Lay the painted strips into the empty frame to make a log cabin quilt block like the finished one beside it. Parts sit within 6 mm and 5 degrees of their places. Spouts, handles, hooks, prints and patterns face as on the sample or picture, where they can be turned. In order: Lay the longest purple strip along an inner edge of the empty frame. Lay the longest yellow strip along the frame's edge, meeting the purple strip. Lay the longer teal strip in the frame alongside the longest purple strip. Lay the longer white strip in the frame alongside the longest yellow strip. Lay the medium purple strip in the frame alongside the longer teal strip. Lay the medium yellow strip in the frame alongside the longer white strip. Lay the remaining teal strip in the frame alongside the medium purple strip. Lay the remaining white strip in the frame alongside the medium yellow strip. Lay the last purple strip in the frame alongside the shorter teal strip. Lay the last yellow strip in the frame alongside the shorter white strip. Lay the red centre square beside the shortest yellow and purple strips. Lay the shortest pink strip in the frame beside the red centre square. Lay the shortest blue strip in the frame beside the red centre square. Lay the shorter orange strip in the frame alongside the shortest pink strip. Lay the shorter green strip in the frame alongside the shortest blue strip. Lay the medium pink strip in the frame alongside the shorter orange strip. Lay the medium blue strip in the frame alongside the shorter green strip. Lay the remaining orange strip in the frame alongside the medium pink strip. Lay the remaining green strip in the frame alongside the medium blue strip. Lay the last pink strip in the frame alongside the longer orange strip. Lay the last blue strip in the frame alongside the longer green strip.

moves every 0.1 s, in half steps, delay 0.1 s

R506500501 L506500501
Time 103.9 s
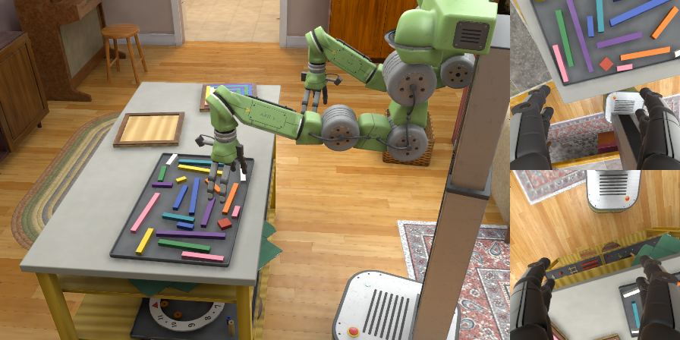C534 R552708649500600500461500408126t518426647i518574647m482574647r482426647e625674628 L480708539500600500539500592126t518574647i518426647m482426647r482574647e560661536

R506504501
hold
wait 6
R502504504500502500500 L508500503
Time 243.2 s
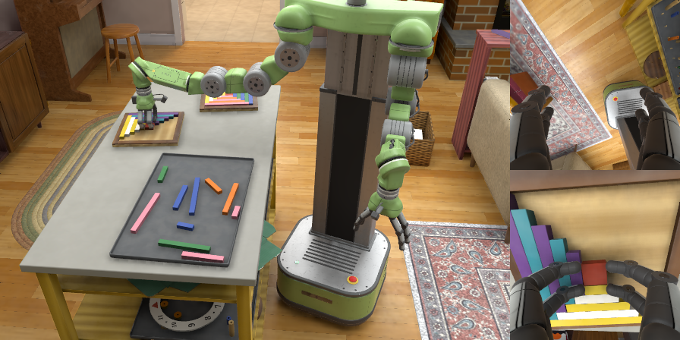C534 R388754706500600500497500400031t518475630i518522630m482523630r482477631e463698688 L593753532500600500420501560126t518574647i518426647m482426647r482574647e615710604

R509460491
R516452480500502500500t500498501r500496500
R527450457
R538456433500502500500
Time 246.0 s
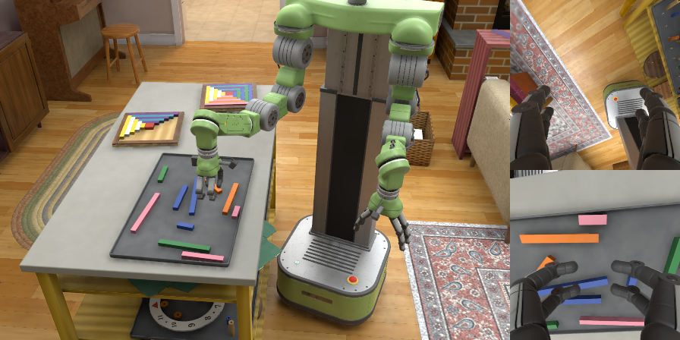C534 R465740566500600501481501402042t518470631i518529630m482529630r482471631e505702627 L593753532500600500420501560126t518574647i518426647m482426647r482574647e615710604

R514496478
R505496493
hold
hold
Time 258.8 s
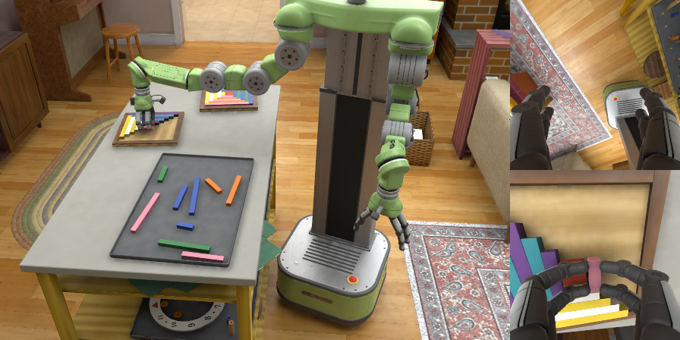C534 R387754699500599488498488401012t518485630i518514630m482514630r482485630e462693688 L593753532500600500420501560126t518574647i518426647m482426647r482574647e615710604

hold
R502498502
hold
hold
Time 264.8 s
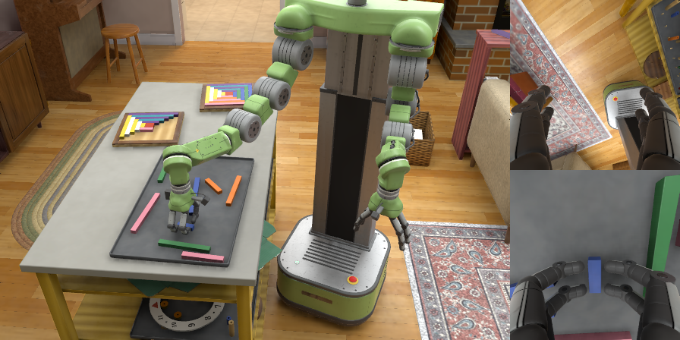C534 R443758549500600500472500404025t518479631i518520630m482520630r482480630e490702611 L593753532500600500420501560126t518574647i518426647m482426647r482574647e615711604

R502498504
hold
Rt500504500i500497500m500498500r500502500
Rt500506500i500495500m500496500r500504500
Rt500506500r500504500
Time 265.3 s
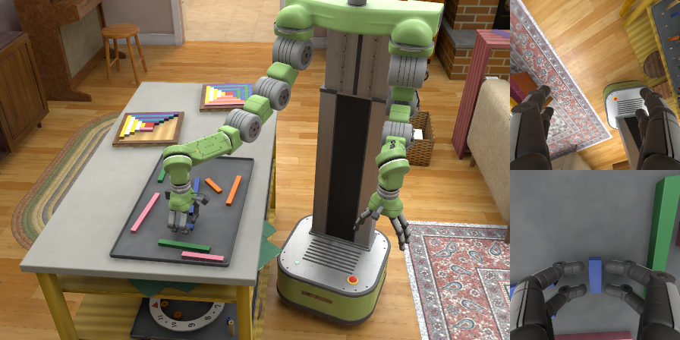C534 R444758550500600500471500404024t518480631i518520631m482520630r482480630e490702612 L593753532500600500420500560126t518574647i518426647m482426647r482574647e615711604

Rt500504500i500495500m500496500r500504500
Rt500503500i500495500m500496500r500504500
Rt500498500i500500499m500496501r500504501
Rt500499499i500499499m500499500r500501500
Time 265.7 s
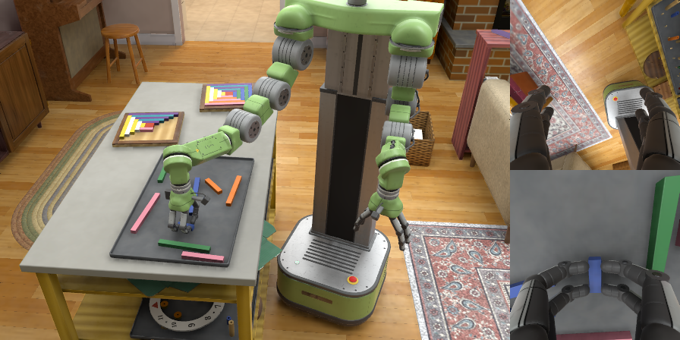C534 R443758549500600500471500404014t518485631i518515631m482515630r482485630e490702612 L593753532500600500420500560126t518574647i518426647m482426647r482574647e615711604

Rt500501498i500496498m500497498r500503498
R502498502t500503498i500494498m500495497r500505497
R502484502
R500468504
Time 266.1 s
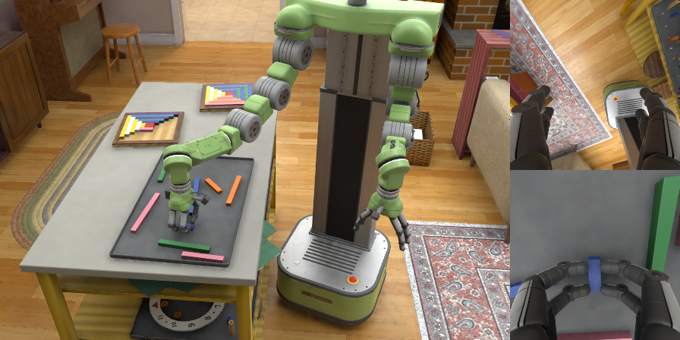C534 R444758549500600500471500404012t518485630i518514630m482514630r482486630e490702612 L593753532500600500420500560126t518574647i518426647m482426647r482574647e615711604

R495448511500504500500t500503498i500495497r500505497
R490440521500508500500t500504498i500494497m500495497r500506497
R477440543500514500500i500493496m500494497r500507496
R463448563502520500500i500492496
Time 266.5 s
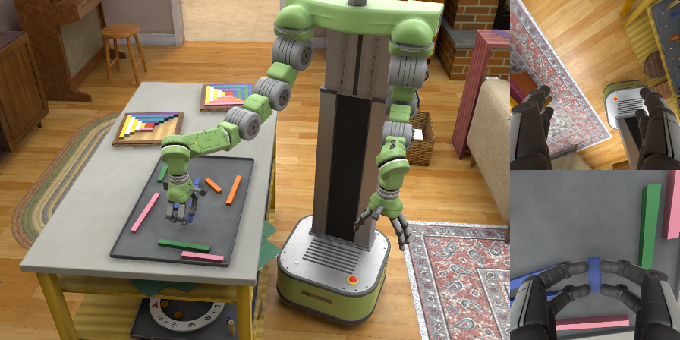C534 R442749551500600499469499405012t518485630i518514630m482514630r482486630e489700612 L593753532500600500420500560126t518574647i518426647m482426647r482574647e615711604

R450460585502528500500m500493497
R441470600500534500500
R436484606500536500500
R436494608502536500500
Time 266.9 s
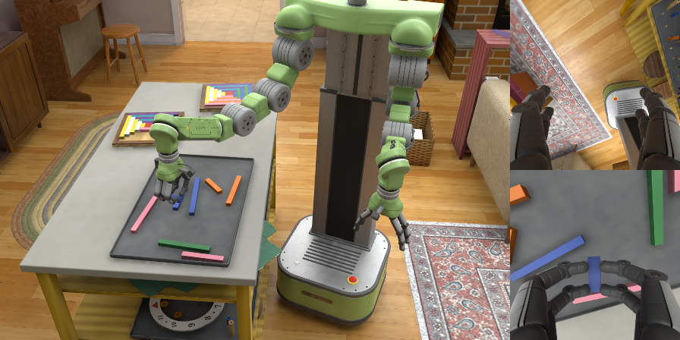C534 R433740567499600499452499412012t518485630i518513630m482514630r482486630e485701620 L593753532500600500420500560126t518574647i518426647m482426647r482574647e615711604

R436498608502536498500
R436500606502536500500
R436500606502538500500
R438498606500538500500
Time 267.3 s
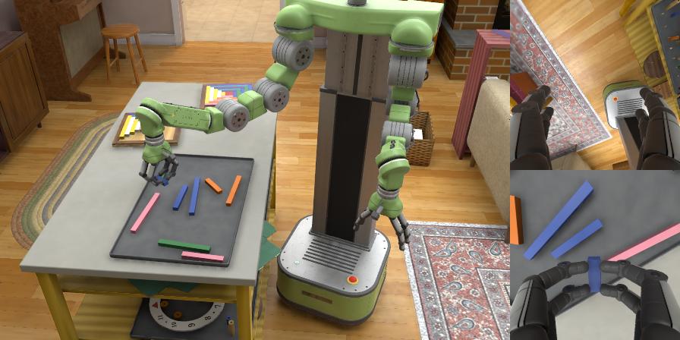C534 R419740589500600499431500428012t518485630i518513630m482514630r482486630e479702632 L593753532500600500420500560126t518574647i518426647m482426647r482574647e615711604

R438496606500536500500
R438498604500534500500
R443498597502532502500
R450498587502530502500
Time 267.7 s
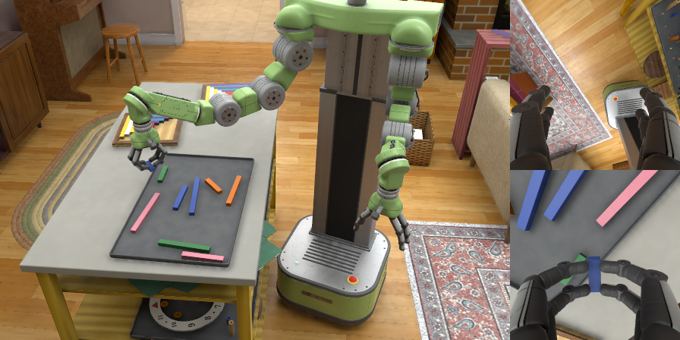C534 R405740611501600499414500448012t518485630i518513630m482514630r482486630e472702642 L593753532500600500420500560126t518574647i518426647m482426647r482574647e615711604

R463498565500524502500
R475498543500516500500
R490496521
R499496508
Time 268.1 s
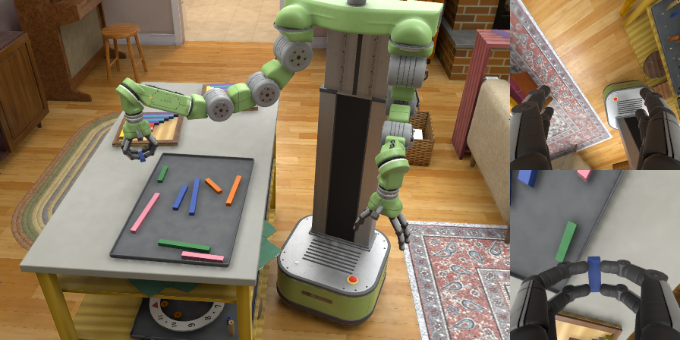C534 R397740625500600499407500464012t518485630i518513630m482514630r482486630e466701648 L593753532500600500420501560126t518574647i518426647m482426647r482574647e615711604

R504498502500500502500
Re504484500
hold
Re502482498
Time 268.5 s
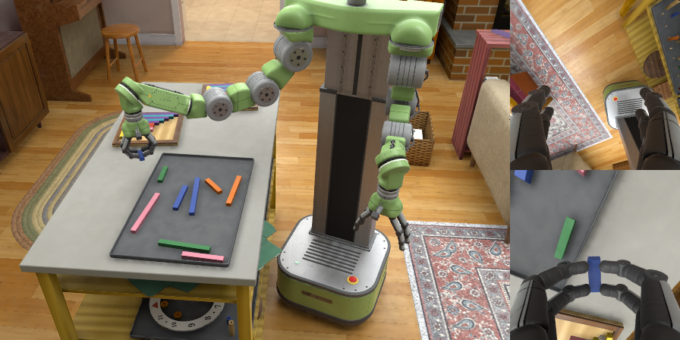C534 R396740626500600500406500465012t518485630i518513630m482514630r482486630e466701649 L593753532500600500420501560126t518574647i518426647m482426647r482574647e615711604

hold
hold
Re500488498 B500500499
B498499491
Re500488498 B495497475
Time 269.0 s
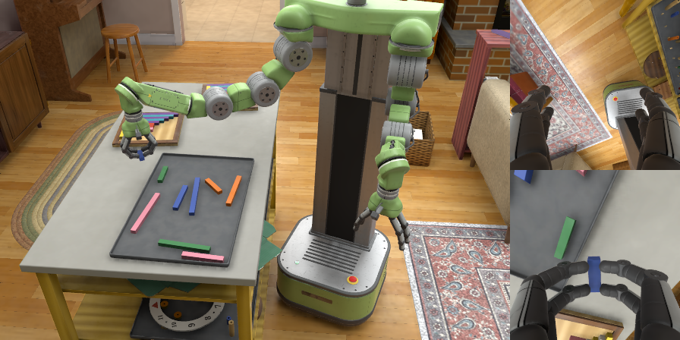C534 R396740626500600500406500465012t518485630i518513630m482514630r482486630e466700649 L593753532500600500420501560126t518574647i518426647m482426647r482574647e615711604

B492496457
B490495443
R501498506 B488494435
B487493431
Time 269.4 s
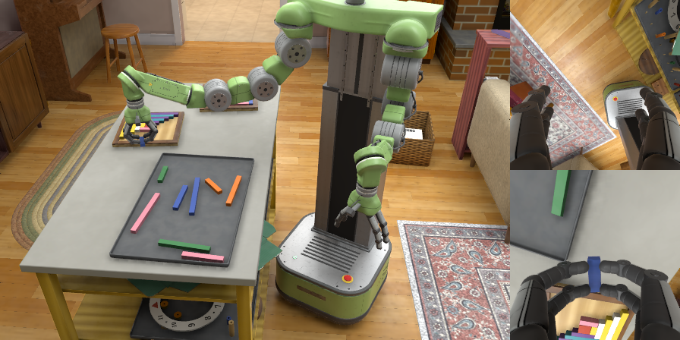C534 R392740656500600500403500478012t518485630i518513630m482514630r482486630e465700665 L575753537500600500428500570126t518574647i518426647m482426647r482574647e608711604

B487494433
B489495441
B492496454
B495497470
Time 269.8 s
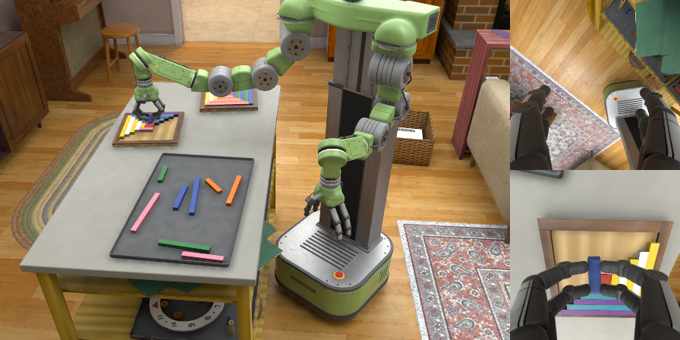C534 R394740697500600499400500496012t518485630i518513630m482514630r482486630e467700694 L552752547500600499442501582126t518574647i518426647m482426647r482574647e596711607

hold
hold
hold
hold
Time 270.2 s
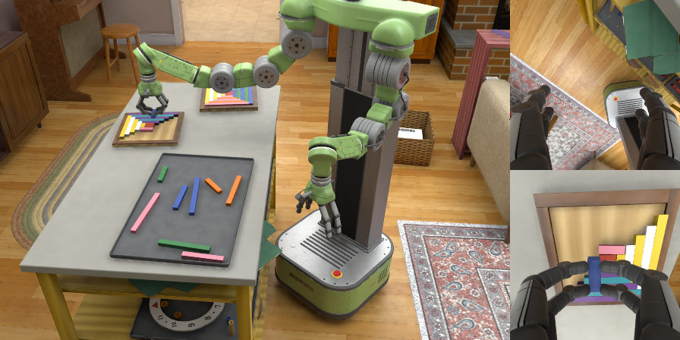C534 R395740704500600500400500499012t518485630i518513630m482514630r482486630e469700702 L548753549500600499445501584126t518574647i518426647m482426647r482574647e593711608

Ri500492495m500494498r500507497
hold
hold
hold
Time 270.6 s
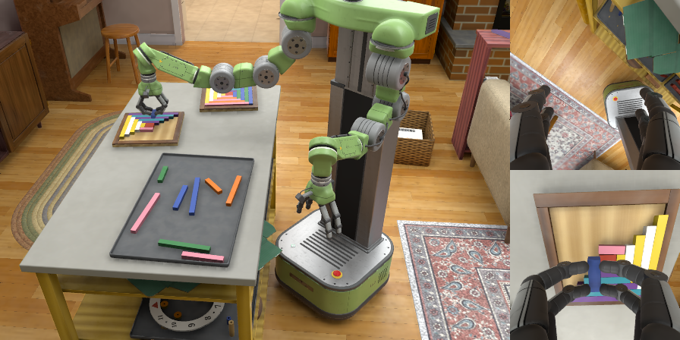C534 R395740705500600500400500499012t518485630i518513630m482514631r482485631e469700702 L548753549500600499445501584126t518574647i518426647m482426647r482574647e593711608

hold
R505518495
R507538493
R509548493
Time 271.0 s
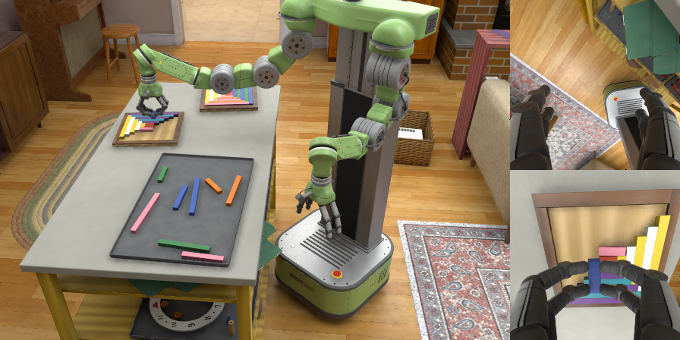C534 R395743704500600500400500499012t518485630i518513630m482514631r482485631e469701701 L548753549500600500445501584126t518574647i518426647m482426647r482574647e593711608

R505544495
R506538497
R504530498
R502520500
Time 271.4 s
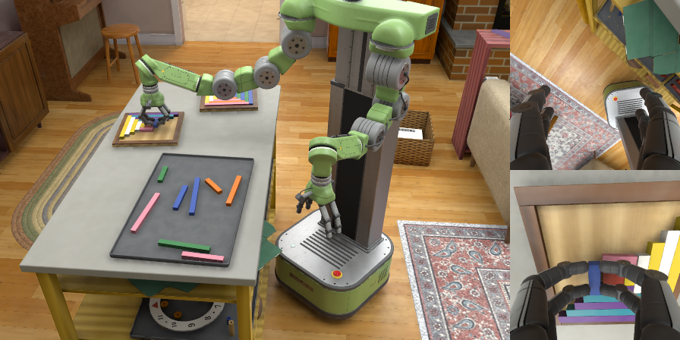C534 R396752703500600500400500499012t518485630i518513630m482514631r482485631e471707701 L548753549500600499445501584126t518574647i518426647m482426647r482574647e593711608

R500514502i500495498m500493496r500508496
R499510506
R497510508
hold
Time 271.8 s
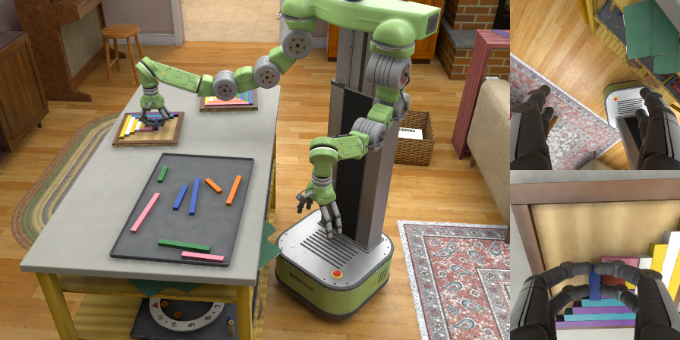C534 R395753703499600500400499499001t518489628i518506627m482514630r482485630e471708701 L548753549500600500445500584126t518574647i518426647m482426647r482574647e593711608

hold
Rm500494497
hold
R502498502500500500500
hold
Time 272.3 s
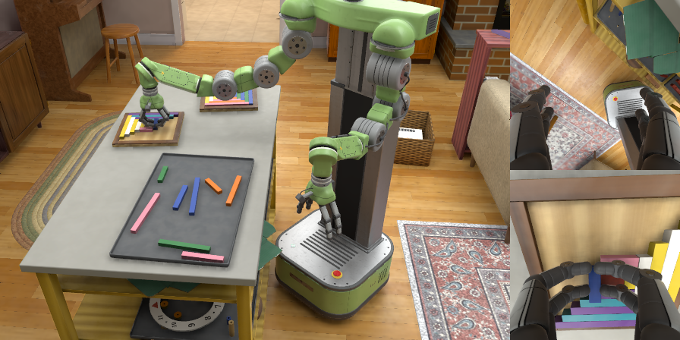C534 R395754704499600500400499499001t518489628i518506627m482514629r482485630e470708701 L548753549500600500445500584126t518574647i518426647m482426647r482574647e593711608

hold
hold
hold
R502488500e494504501
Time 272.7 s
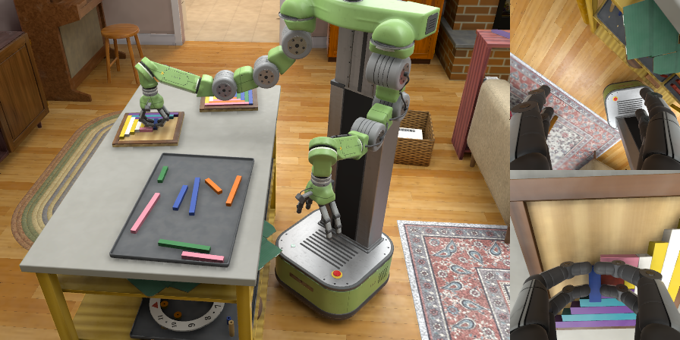C534 R395754704500600500400500499001t518489628i518506627m482514629r482485630e470708701 L548753549500600499445501584126t518574647i518426647m482426647r482574647e593711608

R502474500e492500501
R502460500m500493497
R502452500
R504458502
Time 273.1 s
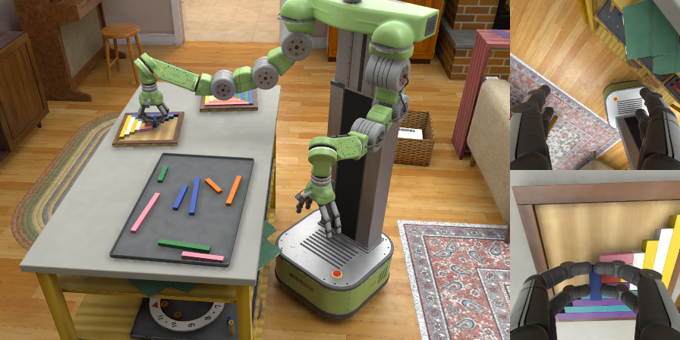C534 R394748704499600500400499499001t518489628i518506627m482514630r482486630e469707701 L547753549500600499445501584126t518574647i518426647m482426647r482574647e593711608

R504466502
R504480500
hold
hold
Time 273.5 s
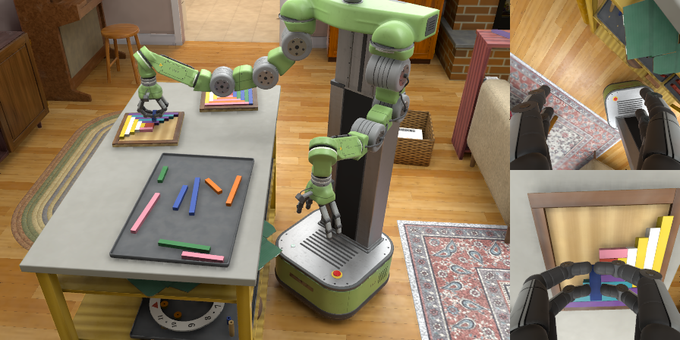C534 R395743704499600500400499499001t518489628i518506627m482514630r482486630e468704701 L548753549500600499445501584126t518574647i518426647m482426647r482574647e593711608

hold
hold
hold
R504496500
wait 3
R506506485
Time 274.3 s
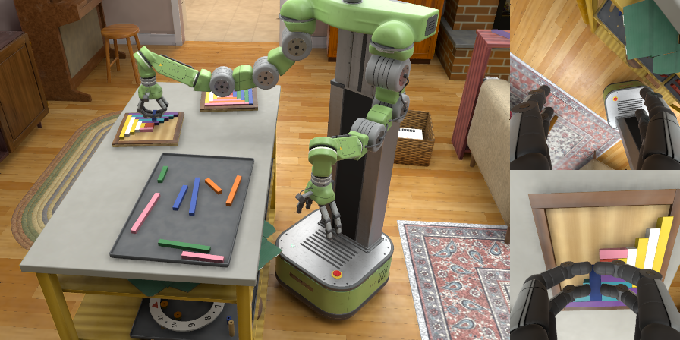C534 R395743704500600500400500499001t518489628i518506627m482514630r482486630e469704701 L548753549500600499445501584126t518574647i518426647m482426647r482574647e593711608

R509516471
R511524460
R509524459500502500500
R510526467
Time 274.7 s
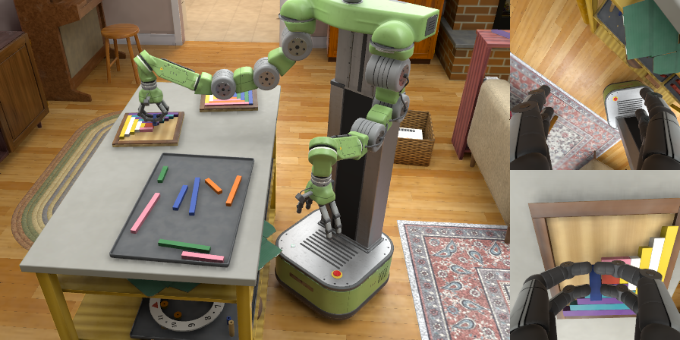C534 R396746699500600500400500499001t518489628i518506627m482514630r482486630e470706699 L548753549500600499445501584126t518574647i518426647m482426647r482574647e593711608

R507524477
R505522489
R504518496498500500500
R502514502
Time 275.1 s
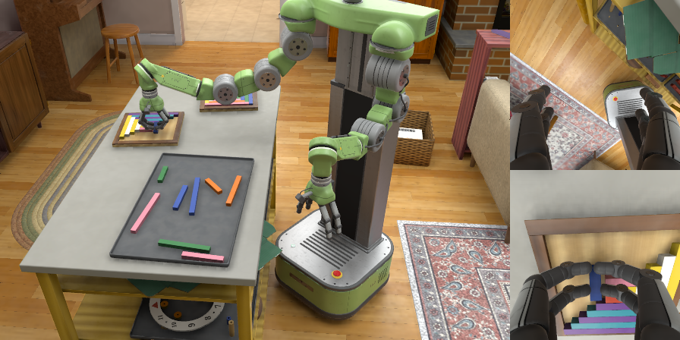C534 R397752693500600500400500500001t518489628i518506627m482514630r482486630e471710696 L548753549500600499445501584126t518574647i518426647m482426647r482574647e593711608

R499510506
R495504511
R493500511
R495498509
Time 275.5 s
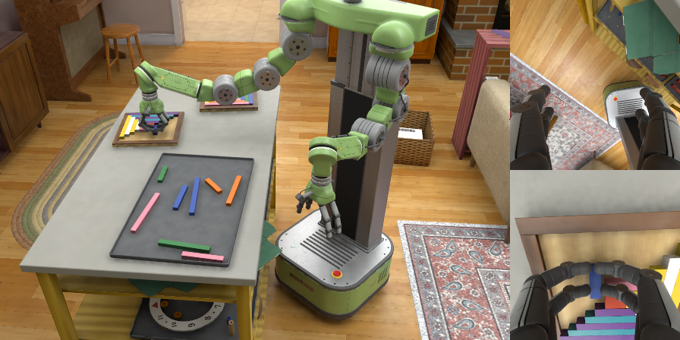C534 R396754694500600500400500500001t518489628i518506627m482514630r482486630e471710697 L548753549500600499445501584126t518574647i518426647m482426647r482574647e593711608

hold
hold
hold
R502498520
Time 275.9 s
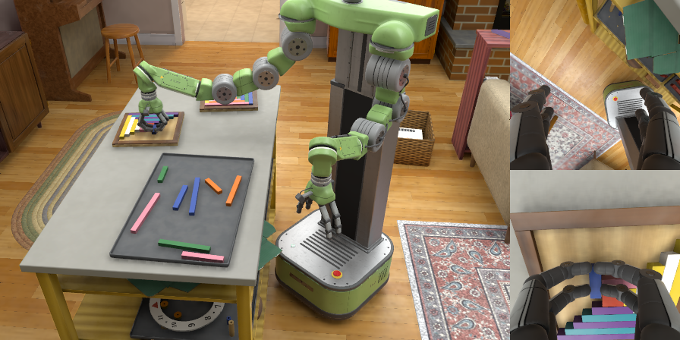C534 R395754695500600500400500500001t518489628i518506627m482514630r482486630e470710697 L548753549500600499445501584126t518574647i518426647m482426647r482574647e593711608

R502498538500498500500
R504498534
hold
hold
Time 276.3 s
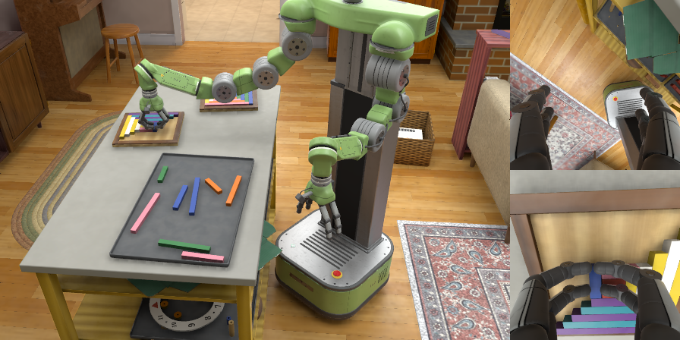C534 R395754701500600499400500500001t518489628i518506627m482514630r482486630e470710700 L548753549500600499445501584126t518574647i518426647m482426647r482574647e593711608

hold
hold
R502498500
hold
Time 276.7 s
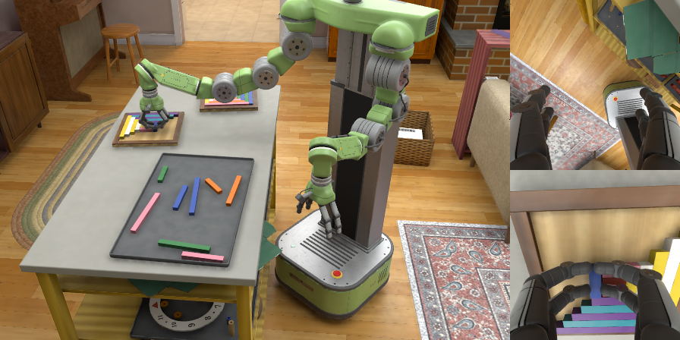C534 R395754701500600500400500499001t518489628i518506627m482514630r482486630e470710700 L548753549500600500445501584126t518574647i518426647m482426647r482574647e593711608

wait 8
Rt500499500i500502501m500494497r500506497
Rt500495502i500507503m500499499r500500499
Rt500492502i500512503m500504500r500495500
R502494500t500492502i500512503m500506501r500494501
R502484500r500494501
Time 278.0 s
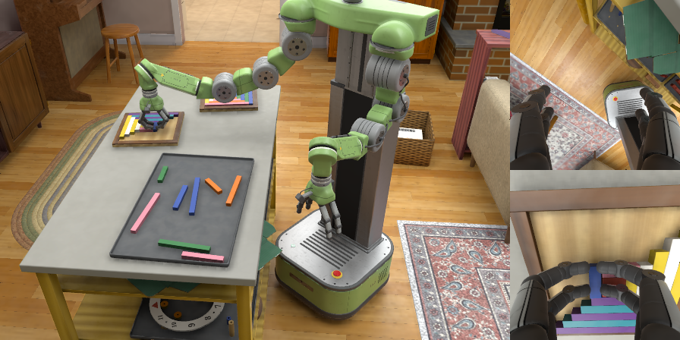C534 R395755701500600500400500499011t518485629i518512629m482515630r482485630e470710700 L548753549500600499445501584126t518574647i518426647m482426647r482574647e593711608

R504472500
R507458495500494500500
R512450486500486500500
R519450474500472500500
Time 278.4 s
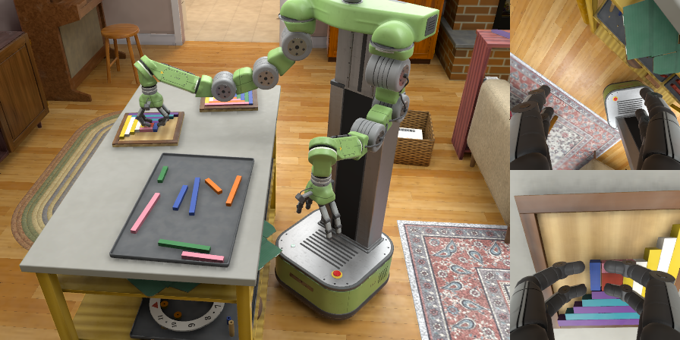C534 R395750701500600500400500498024t518480630i518520630m482520631r482480631e470708700 L548753549500600499445501584126t518574647i518426647m482426647r482574647e593711608

R528456462500458500500
R538466447500442500500
R547476438500432500500
R551486434500428500500
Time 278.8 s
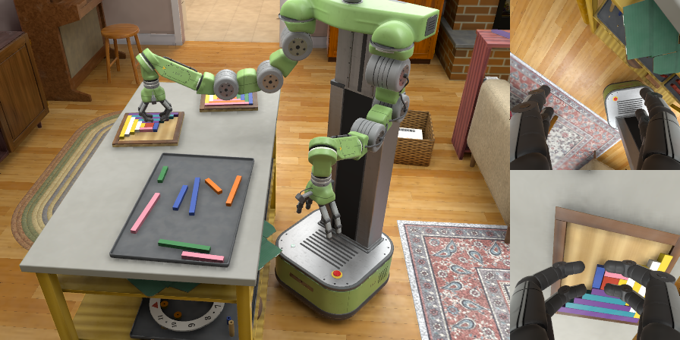C534 R400741693500600500405499470024t518480630i518520630m482520631r482480631e473705696 L548753549500600499445501584126t518574647i518426647m482426647r482574647e593711608

R548494432500426500500
R548498432500426498500
R549500434502426498500
R549498434500426500500
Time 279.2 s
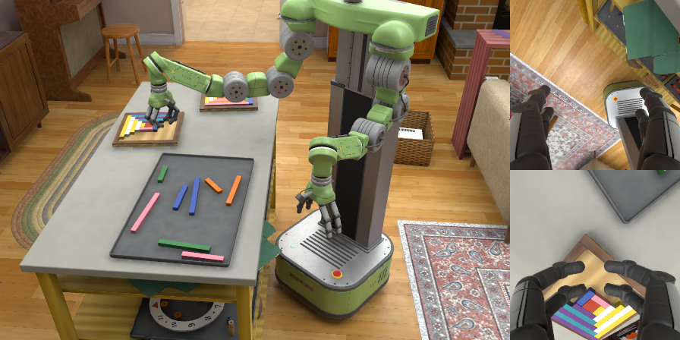C534 R410740679499600500433499426024t518480630i518520630m482520631r482480631e482704690 L548753549500600499445501584126t518574647i518426647m482426647r482574647e593711608

R548498432500426500500
R548498432500426498500
R549500434500426498500
R547498434500426500500
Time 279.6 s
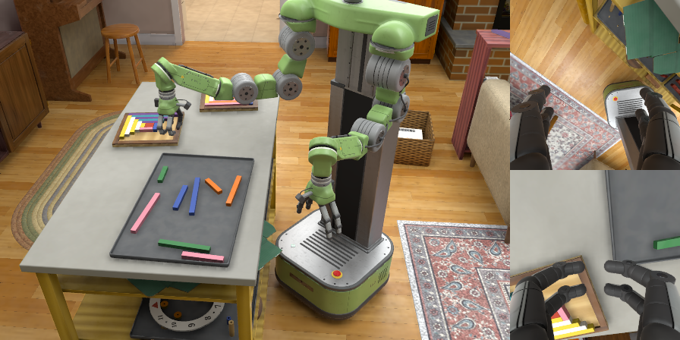C534 R420740665500600500481500402024t518480630i518520630m482520631r482480631e490704684 L548753549500600499445501584126t518574647i518426647m482426647r482574647e593711608

R547498434500426500500
R549498434500426500500
R549500434500426498500
R549498434500426498500
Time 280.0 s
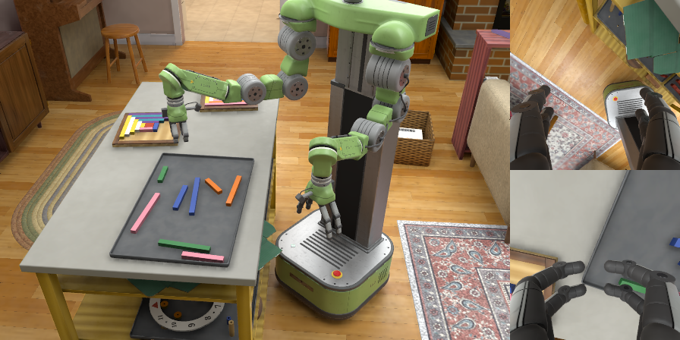C534 R429740651499600500534501406024t518480630i518520630m482520631r482480631e496702680 L548753549500600499445501584126t518574647i518426647m482426647r482574647e593711608

R547498434498428500500
R547500434498428500500
R547498434500426500500
R549498434500426500500
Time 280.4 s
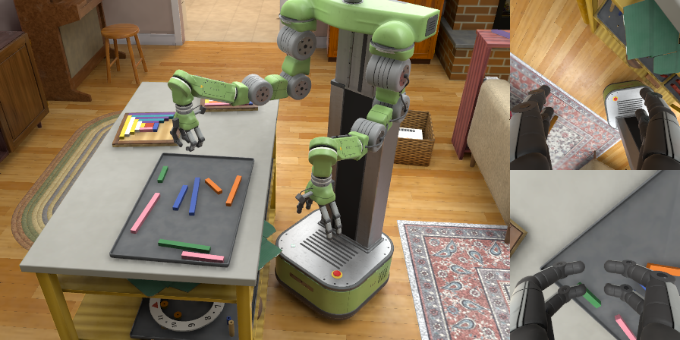C534 R439740637499600500577500436024t518480630i518520630m482520631r482480631e502701675 L548753549500600500445501584126t518574647i518426647m482426647r482574647e593711608

R549498434500426500500
R549500434500426498500
R547498434498426500500
R547498434498428500500
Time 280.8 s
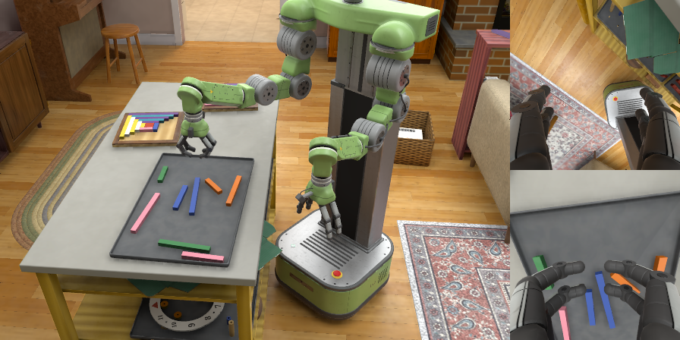C534 R448740622500600501599500485024t518480630i518520630m482520631r482479631e505698670 L548753549500600500445501584126t518574647i518426647m482426647r482574647e593711608

R547498436500428500500
R543498440500432500500
R538498447498440500500
R530498460498454500500
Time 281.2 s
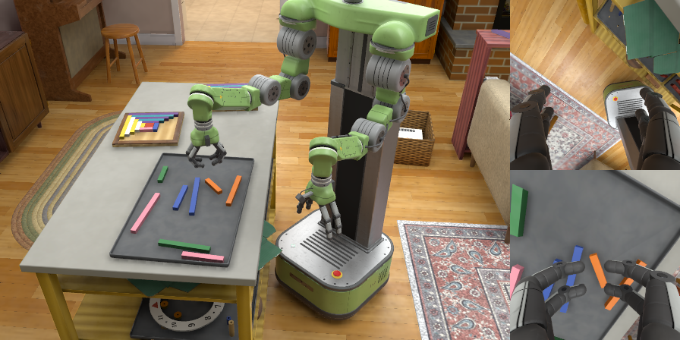C534 R458740609500600501593500536024t518480630i518520630m482520631r482479631e508696664 L548753549500600500445501584126t518574647i518426647m482426647r482574647e593711608

R521498473498470500500
R511498489500486500500
hold
hold
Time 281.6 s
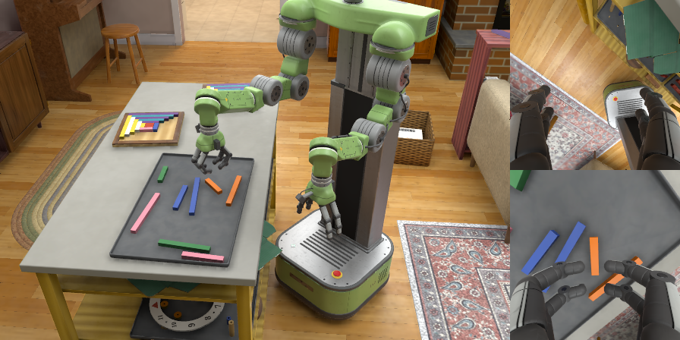C534 R462739602499600500582500558024t518480630i518520630m482520631r482479631e509694661 L548753548500600500445500584126t518574647i518426647m482426647r482574647e593711608

hold
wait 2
R498500504
hold
hold
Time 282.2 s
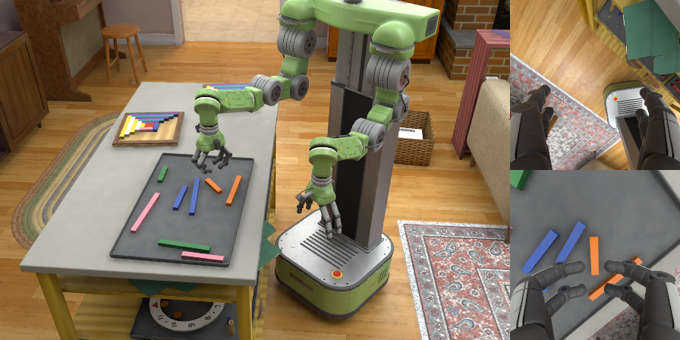C534 R462739602500600500582500558024t518480630i518520630m482520631r482479631e509694661 L548753549500600500445500584126t518574647i518426647m482426647r482574647e593711608

hold
R502522502
R502546502500498500500
R502560502
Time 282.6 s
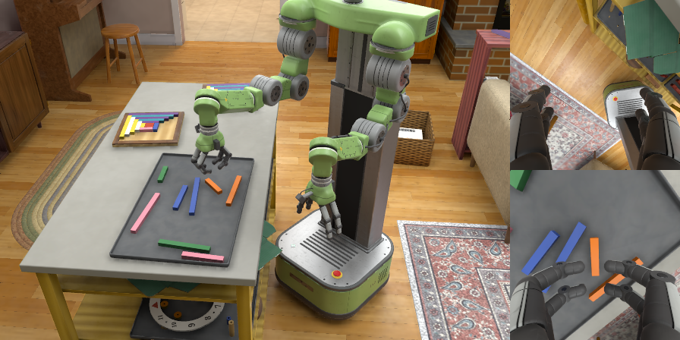C534 R462741602499600500582500557024t518480630i518520630m482520631r482479631e509695661 L548753549500600500445500584126t518574647i518426647m482426647r482574647e593711608

R500560502
R500554502
R500542502
R502528502
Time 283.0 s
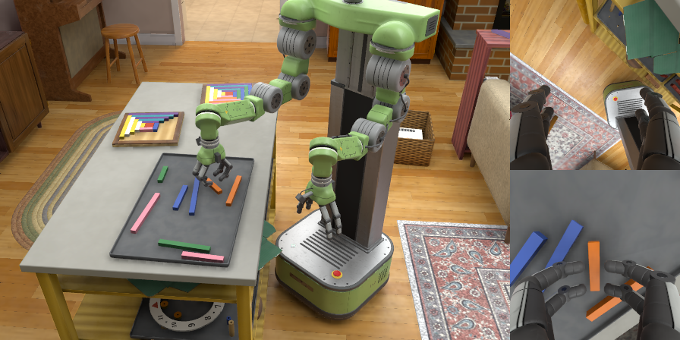C534 R462753602500600501581500558024t518480630i518520630m482520631r482479631e510703662 L548753549500600500445500584126t518574647i518426647m482426647r482574647e593711608

R502520502
hold
R500502502
hold
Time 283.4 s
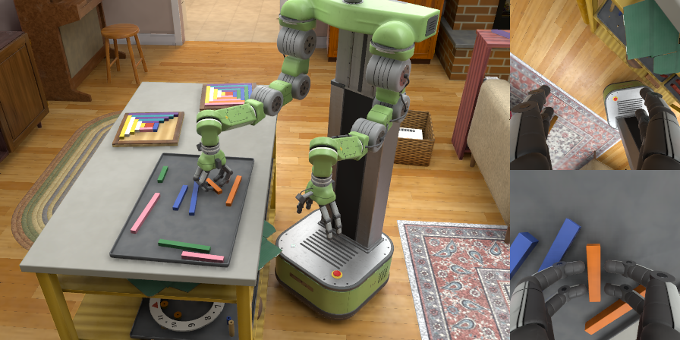C534 R462758602500600500581500558024t518480630i518520630m482520631r482479631e510706662 L548753549500600500445500584126t518574647i518426647m482426647r482574647e593711608

hold
Rt500505500i500497500m500497500r500503500
Rt500507500i500495500m500495500r500505500
Rm500495500r500505500
Ri500495500m500495500r500505500
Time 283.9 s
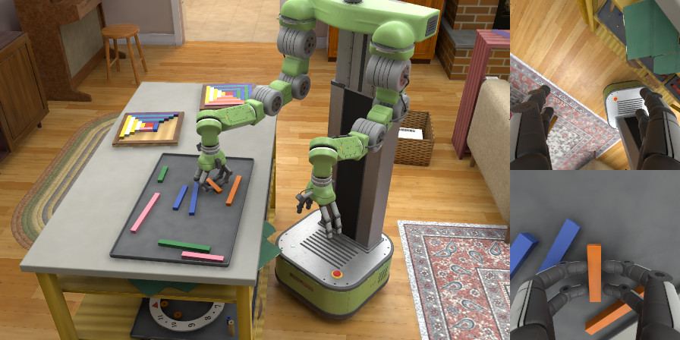C534 R462758602500600500581500558016t518485630i518517631m482517631r482483631e510706662 L548753549500600500445500584126t518574647i518426647m482426647r482574647e593711608

Rt500497500i500499500m500495500r500505500
Rm500499500r500502500
Rt500500499i500497498m500497498r500503498
Rt500504498i500493497m500494496r500506496
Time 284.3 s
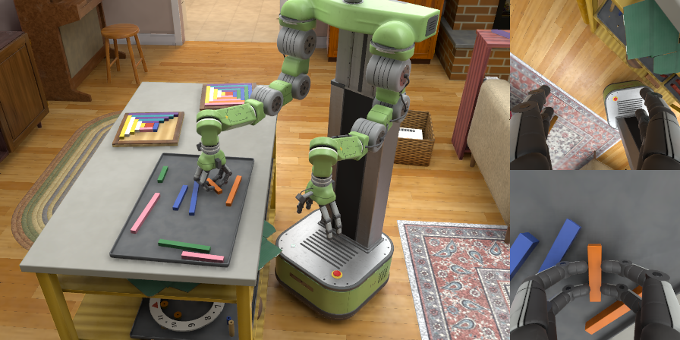C534 R462758602500600500581500558016t518483630i518516631m482515631r482485631e510706662 L548753549500600500445500584126t518574647i518426647m482426647r482574647e593711608

Rt500506498i500491496m500491495r500509495
Rt500503499i500495498m500494497r500505497
R502498502r500506497
R502486502i500495497m500494497
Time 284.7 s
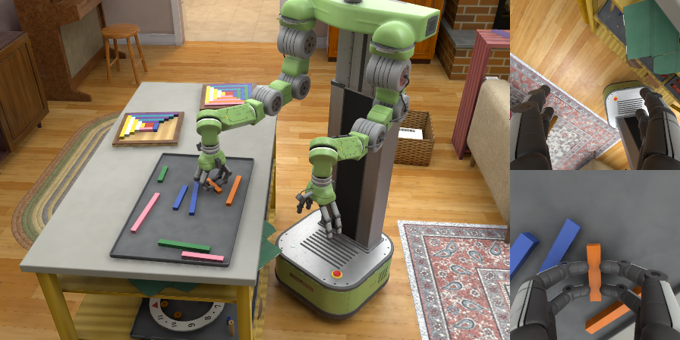C534 R462758602500600500581500558012t518485630i518514630m482514630r482486630e510705662 L548753549500600500445500584126t518574647i518426647m482426647r482574647e593711608

R500468504t500503498i500494496m500493496r500507496
R493450511498506500500t500504498i500493496r500508496
R484440520500514500500
R470440538500526500500
